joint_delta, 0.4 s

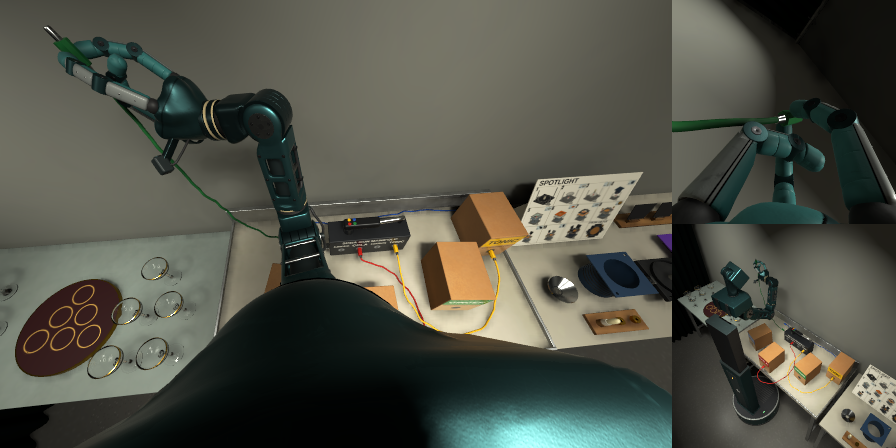R joints -4 44 123 69 -92 -13, 499 246 1555, 23 81 54, -15 -52 84, 24, tips 0 30 106, 14 8 153, -13 8 152. Torso joints 829. Base. Camera 96 -14 1708, 50 -11 -86, -20 -98 0

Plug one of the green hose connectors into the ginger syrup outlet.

R501516538498499550485i484491491m516491491 B500500500
